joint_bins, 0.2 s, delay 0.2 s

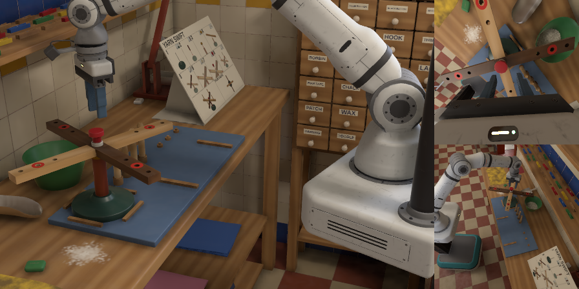R joints -31 42 70 0 69 140, 622 334 1061, 0 0 -100, 95 -32 0, 43. Torso joints 543. Base. Camera -372 1139 1539, 57 -71 -41, -78 -62 -1

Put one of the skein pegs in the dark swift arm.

135 131 131 128 123 97 100 128 128 128 128
